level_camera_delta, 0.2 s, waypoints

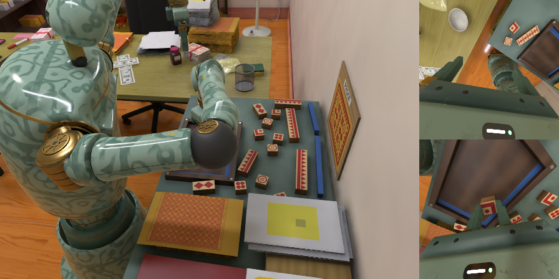R -27 631 703, 1 100 -1, 77 0 64, 30. L -120 469 1036, 0 100 0, 17 0 -99, 110. Base. Camera 1511, -4 68 74, 100 6 0

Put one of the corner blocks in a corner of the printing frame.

R440500590500442501470 L500499500500500500500 B500500500
